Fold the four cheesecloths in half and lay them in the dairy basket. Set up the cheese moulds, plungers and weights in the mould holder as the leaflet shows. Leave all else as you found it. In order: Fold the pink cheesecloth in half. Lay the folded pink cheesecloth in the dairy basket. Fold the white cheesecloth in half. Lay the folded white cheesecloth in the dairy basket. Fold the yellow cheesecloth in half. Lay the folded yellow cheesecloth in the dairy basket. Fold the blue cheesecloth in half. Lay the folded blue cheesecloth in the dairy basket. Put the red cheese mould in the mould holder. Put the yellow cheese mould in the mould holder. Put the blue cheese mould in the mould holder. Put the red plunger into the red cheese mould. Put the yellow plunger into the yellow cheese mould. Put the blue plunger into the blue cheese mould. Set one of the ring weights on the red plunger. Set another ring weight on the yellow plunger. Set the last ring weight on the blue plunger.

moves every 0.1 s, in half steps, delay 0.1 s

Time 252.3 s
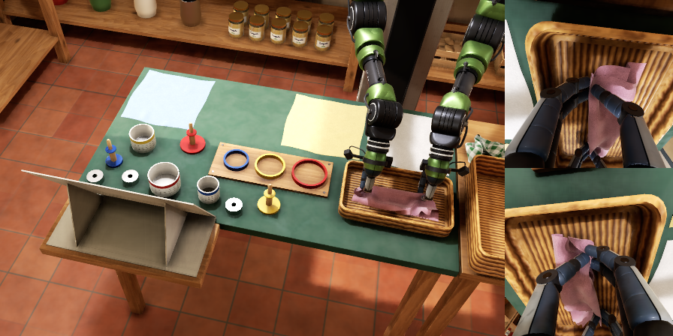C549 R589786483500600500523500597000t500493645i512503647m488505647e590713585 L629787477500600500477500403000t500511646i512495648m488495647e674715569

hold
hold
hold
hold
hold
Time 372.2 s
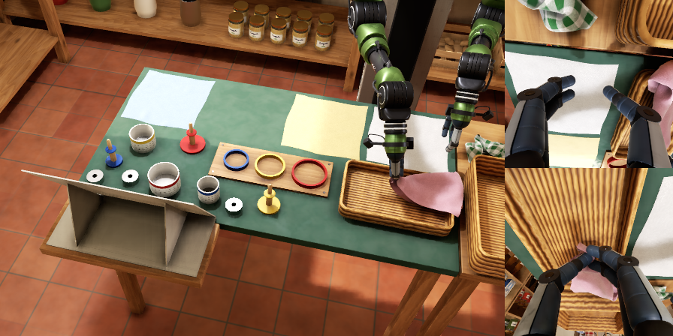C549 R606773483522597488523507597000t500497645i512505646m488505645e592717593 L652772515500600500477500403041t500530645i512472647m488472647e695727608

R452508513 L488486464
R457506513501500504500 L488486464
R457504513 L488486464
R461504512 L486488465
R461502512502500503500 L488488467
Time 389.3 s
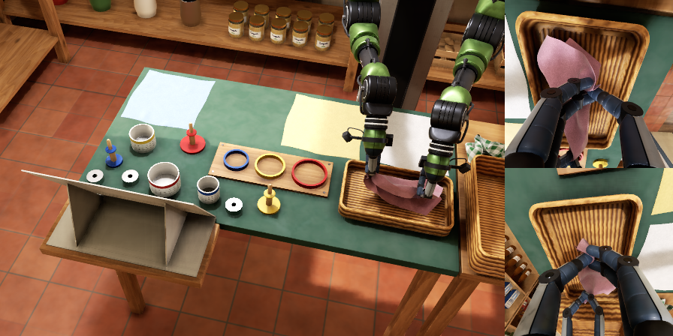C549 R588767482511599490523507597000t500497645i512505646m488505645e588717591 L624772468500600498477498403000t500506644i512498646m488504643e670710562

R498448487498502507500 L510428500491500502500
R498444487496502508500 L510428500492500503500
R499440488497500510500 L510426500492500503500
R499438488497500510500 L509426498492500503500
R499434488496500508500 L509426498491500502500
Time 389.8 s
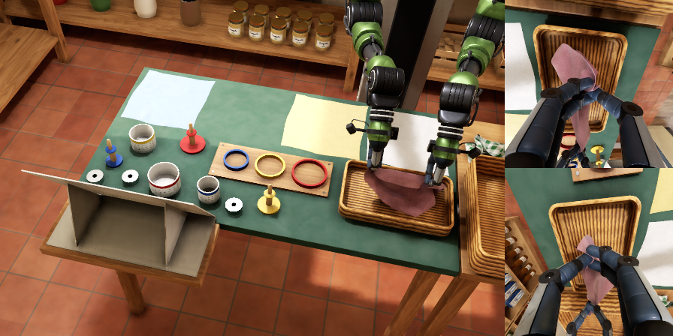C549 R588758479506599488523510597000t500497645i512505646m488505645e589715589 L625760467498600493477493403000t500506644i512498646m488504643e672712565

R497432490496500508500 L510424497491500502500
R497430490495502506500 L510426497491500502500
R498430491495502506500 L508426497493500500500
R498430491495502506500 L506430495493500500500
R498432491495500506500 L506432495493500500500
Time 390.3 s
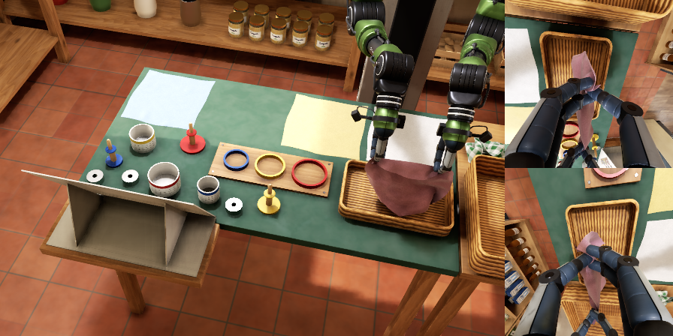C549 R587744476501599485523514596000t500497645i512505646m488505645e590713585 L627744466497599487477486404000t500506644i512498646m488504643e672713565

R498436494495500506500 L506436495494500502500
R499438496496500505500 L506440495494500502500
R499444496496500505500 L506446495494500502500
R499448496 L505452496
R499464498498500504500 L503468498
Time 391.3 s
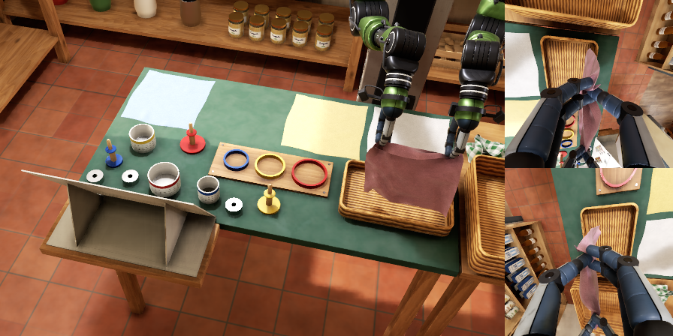C549 R586728474495598481523520595000t500497645i512505646m488505645e591710581 L628728464495598481477480405000t500506643i512498646m488504643e672711563

hold
hold
hold
hold
hold
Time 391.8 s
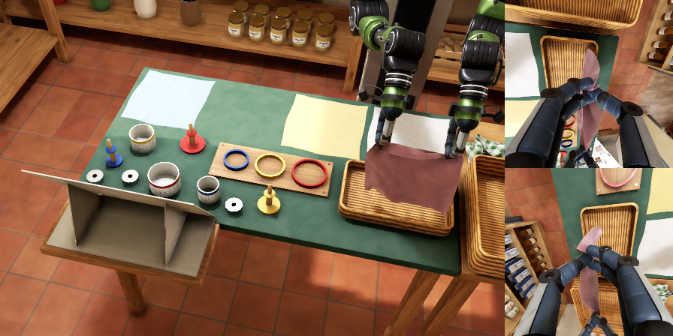C549 R586728474495598481523520595000t500497645i512505646m488505645e591710581 L628728464495598481477480405000t500506643i512498646m488504643e672711563

hold
hold
hold
hold
hold
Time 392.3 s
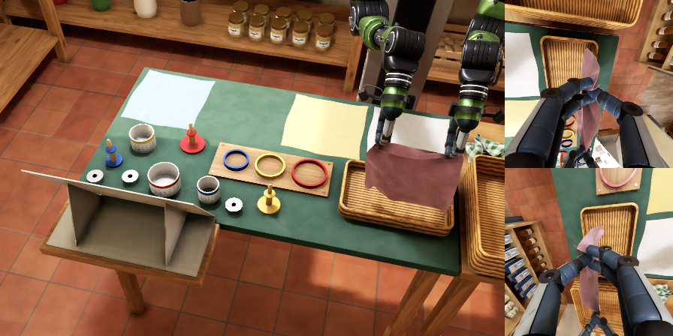C549 R586728474495598481523520595000t500497645i512505646m488505645e591710581 L628728464495598481477480405000t500506643i512498646m488504643e672711563

hold
hold
hold
hold
R494498485496500501500 L498498484496500501500
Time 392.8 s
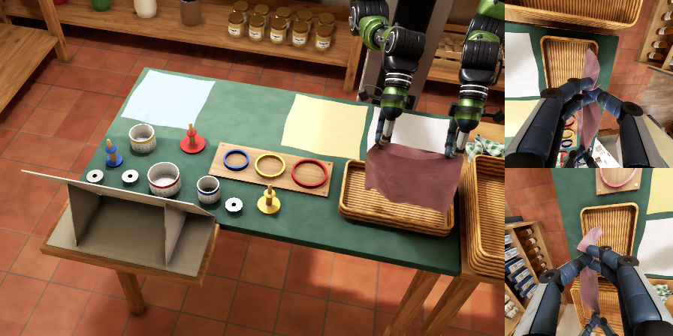C549 R586728474495598481523520595000t500497645i512505646m488505645e591710581 L628728464495598481477480405000t500506643i512498646m488504643e672711563

R486496468491500502500 L493496465491500502500
R478496454487500502500 L490494450487500502500
R476496448485500504500 L488494444485500504500
R474498449485500504500 L488494444484500505500
R475498451485500504500 L489496446485500504500
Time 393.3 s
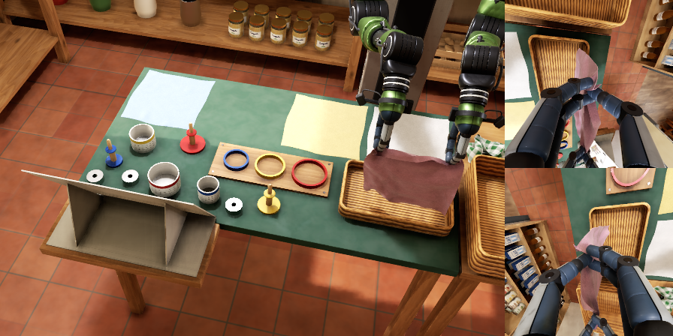C549 R584728467494597476523525594000t500497645i512505646m488505645e590709579 L627728458494597476477475406000t500506643i512498646m488504643e671709560

R478496454485500504500 L490496450485498504500
R479496458488500504500 L492496453488498504500
R481498464490500503500 L494498459490498503500
R484498469 L496498465
R488506477 L497506472
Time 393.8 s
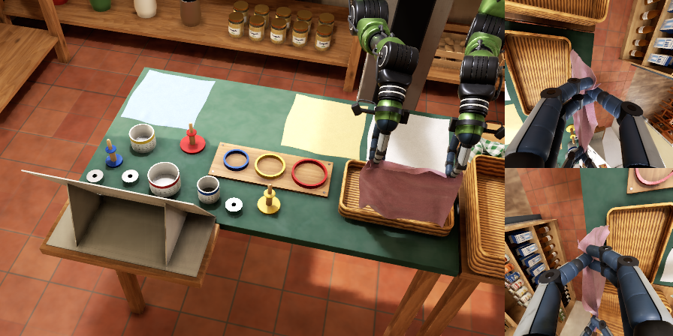C549 R580727459493595468522532592000t500497645i512505646m488505645e589706575 L624728448492595468478467408000t500506643i512497646m488504643e669706556

R491514482 L499514478497500500500
R492526486 L501526484
R494536489 L503536488
R495538496 L504540495
R496538505 L505540504
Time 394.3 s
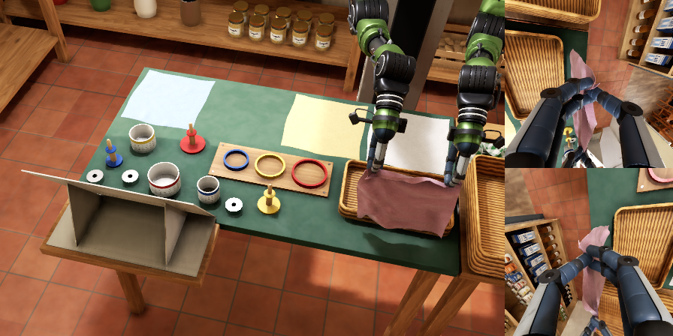C549 R579731453493594466522534591000t500497644i512505646m488505645e588704573 L623731443491594466478465409000t500506643i512497646m488504643e669704554

R501534524503500500500 L510534520503500498500
R506530541504500499500 L513528538506500498500
R512524559509500498500 L519524556508500497500
R513524570510502497500 L522526569510500497500
R514524572512502499500 L521526572512500496500
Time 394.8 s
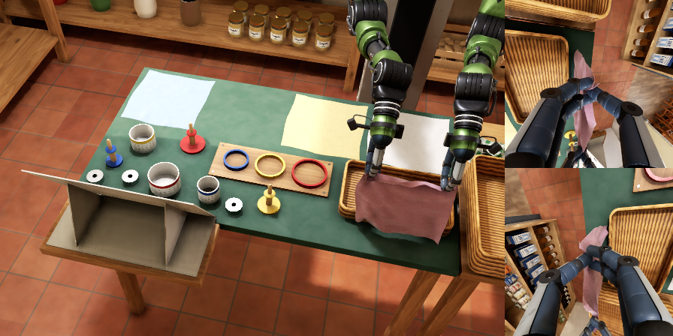C549 R579738457493595468521533592000t500497644i512505646m488505645e588707577 L624738446492595468478467408000t500506643i512497646m488504643e670707557

R514526572513500498500 L520528570512498496500
R512528569513500498500 L521528567512498496500
R511530567513500498500 L519530566512498496500
R511532564513500498500 L518530564512500496500
R511532564513500498500 L517534562512500496500
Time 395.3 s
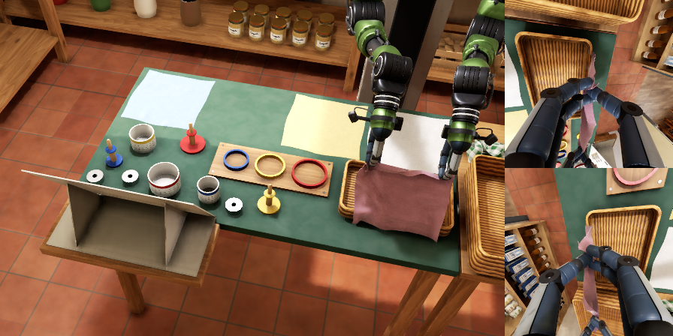C549 R582743470495597476522525594000t500497644i512505646m488505645e589713585 L627743460493597475478475406000t500506643i512497646m488504643e673713565

R511534562512500499500 L517534560512500496500
R512536559512500499500 L518536557512500496500
R511538557510500497500 L517538555512500496500
R511538554510502497500 L517540552509500496500
R510540553510502497500 L516542551509500496500
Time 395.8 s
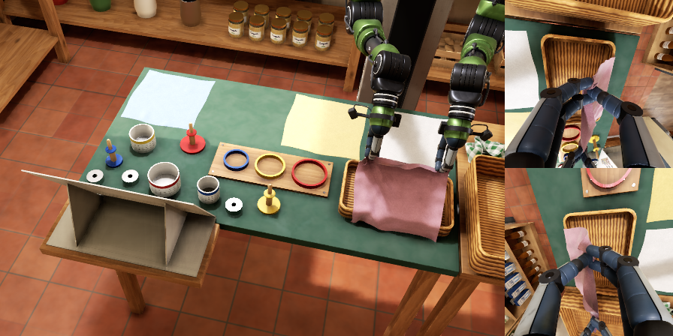C549 R585749480496598482522518596000t500497645i512505646m488505645e590717592 L629749470495598482477481404000t500506643i512497646m488504643e676717572

R510540553509500498500 L516540551508500497500
R510540553509500498500 L516540551508500497500
R509540551507500500500 L515542549508500497500
R509542551507500500500 L515542549508500497500
R507542550507500500500 L513542548508500497500
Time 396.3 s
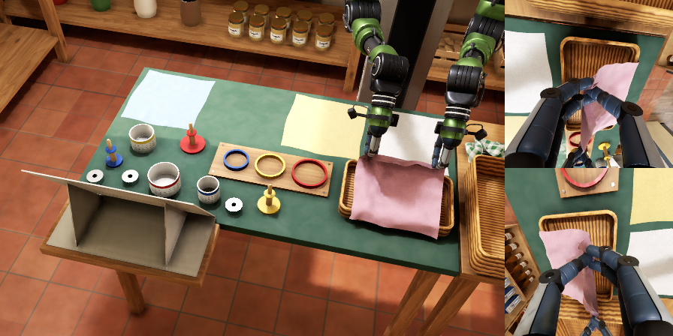C549 R587757490498599488523512597000t500497645i512505646m488505645e590721600 L632757479497599488477487403000t500506643i512497646m488504643e679720579

R508542547507500500500 L513542548506500498500
R508538544 L513538543506500498500
R507534540504500499500 L513536540
R508530537504500499500 L512530536504498499500
R505526534504500499500 L511528532
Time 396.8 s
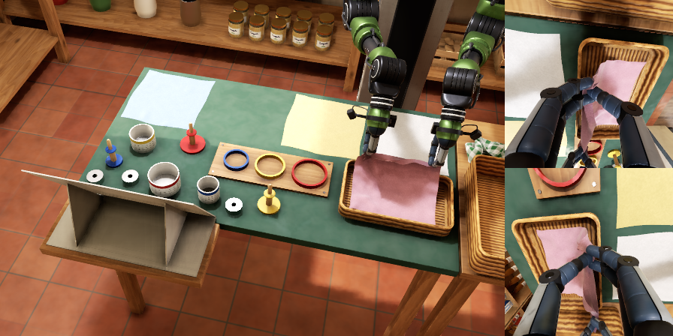C549 R589766499498600492523508597000t500497645i512505646m488505645e590723607 L634766489498600492477492403000t500506643i512497646m488504643e682723585

R504522529 L510522527503500498500
R503520528504500499500 L509520526503500498500
R502518523 L508518521
L506512515
R501506512
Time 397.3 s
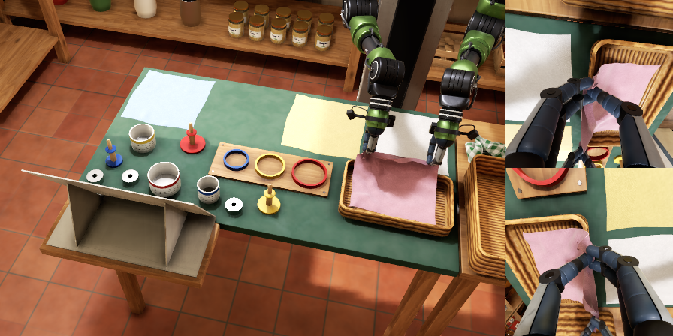C549 R590770504499600495523505597000t500497645i512505646m488505645e590724611 L635770494498600495477494403000t500506643i512497646m488504643e684724588

hold
hold
hold
R496498498 L503498498
R494498492 L501498492
R492498483498502501500 L500498483
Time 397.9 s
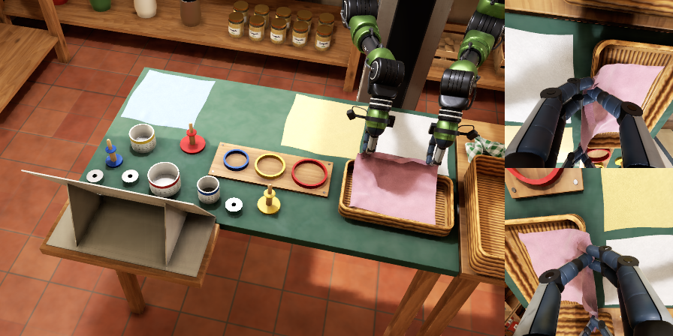C549 R591771505499600495523505597000t500497645i512505646m488505645e590724611 L635771495498600495477495403000t500506643i512497646m488504643e684724589

R492498479 L499498478
R491498474 L498498474499500498500
R491498472 L498496471
R491498472498500501500 L497498470
R492498469497500502500 L496498465497500500500
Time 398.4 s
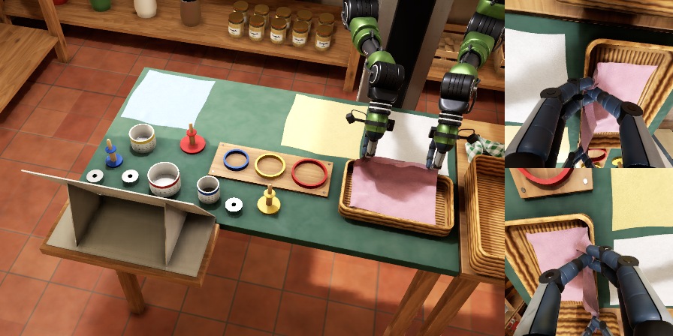C549 R590771501499600495523506597000t500497645i512505646m488505645e590723607 L634771490498600495477495403000t500506643i512497646m488504643e682723585

R489498466 L494500462
R488502464497500502500 L494502459496500501500
R487504460 L493504455
R487508460497500502500 L492508453494500499500
R486510458 L492510453
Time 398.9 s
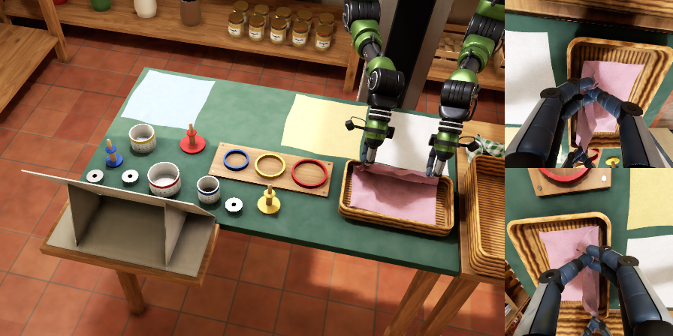C549 R588772493498600493523507597000t500497645i512505646m488505645e590721601 L632771483498600493477493403000t500506643i512497646m488504643e680721579

R485512461496502501500 L492514453494500499500
R487516462496502501500 L493516455
R488520464494500502500 L493520458496500501500
R489524466 L494526459496500501500
R490528470 L495530464
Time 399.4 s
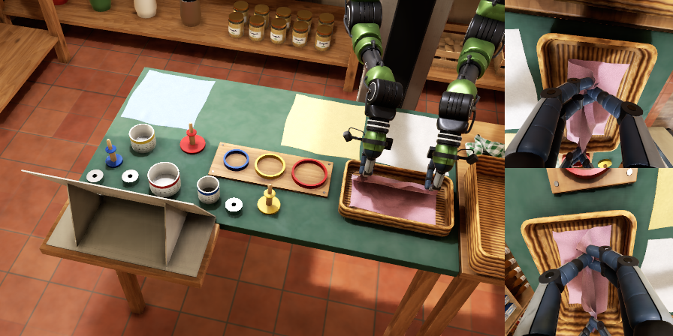C549 R586774485498600491523510597000t500497645i512505646m488505645e590718594 L630774473498600491477491403000t500506643i512497646m488504643e676717572

R492530476 L497532470
R492530483 L499528476497500500500
R493528488 L501528484
R494526492498500501500 L502524489
R495524494 L502524493
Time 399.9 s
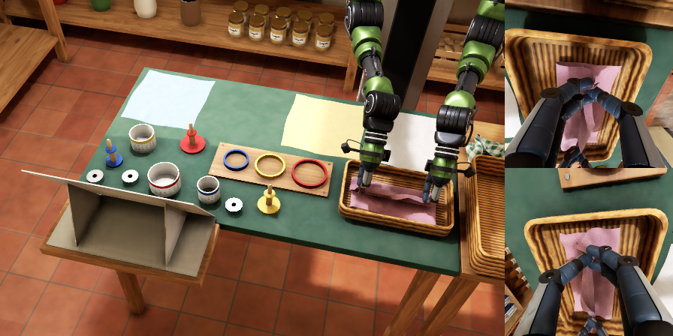C549 R585780480497599489523511597000t500497645i512505646m488505645e590715589 L629780467497599490477489403000t500506643i512497646m488504643e674714566

R495520496 L504520495
R496512498 L503514498
hold
hold
hold
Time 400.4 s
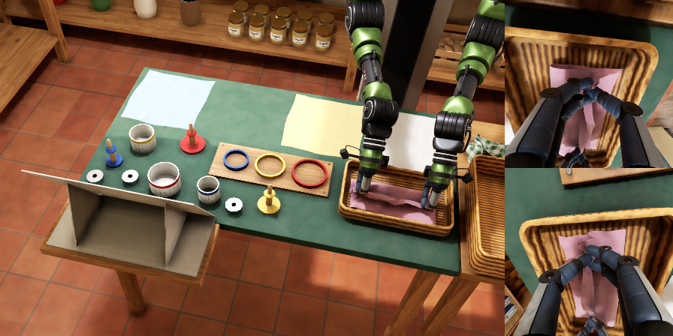C549 R584784478497599489523512597000t500497645i512505646m488505645e589714587 L628784466497599489477489403000t500506643i512497646m488504643e673712565

R497500502i500475485m500479488 L503500500m500516490
R496500501t500519487i500485491m500488493 L503500498t500483489i500514491m500505495
R496500498t500494498i500506499m500507500 L504500495t500505499i500492499m500485502
R496500498t500478501i500519500m500521502 L502498493t500521502i500478500m500471503
R498498497t500474502i500522501m500523502 L501498494t500526503i500476500
R499496496t500478502i500520501 L498496494m500480502
